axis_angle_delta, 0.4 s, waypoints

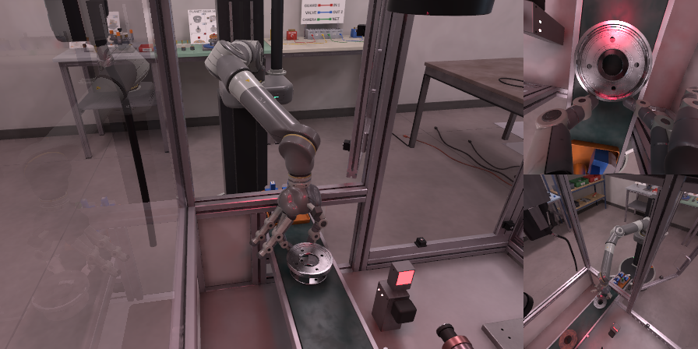R 806 9 56, 13 1 -99, 12 -99 0, 42, tips 0 -34 176, 30 122 159, 0 31 178, -30 122 159. Base. Camera 1517 -245 695, -85 18 -50, 21 98 -1

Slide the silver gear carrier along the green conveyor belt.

position: 0.1 0.0 0.4; rotation: 0.09 -0.93 -0.34 0.5; gripper: 4.7; thumb: 0.0 -0.4 -0.1; index: 0.0 0.3 -0.3; middle: 0.0 0.3 -0.1; ring: 0.0 0.3 -0.3
base: 0.0 0.0 0.0
